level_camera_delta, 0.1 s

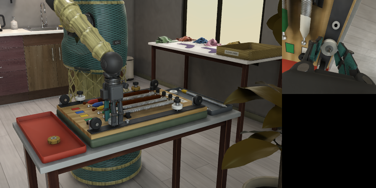R -114 461 1167, 0 100 1, 54 1 -84, 47. Base. Camera 556, 0 29 96, 100 1 0

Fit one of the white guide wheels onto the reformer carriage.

R501501501500500500514 B500500500
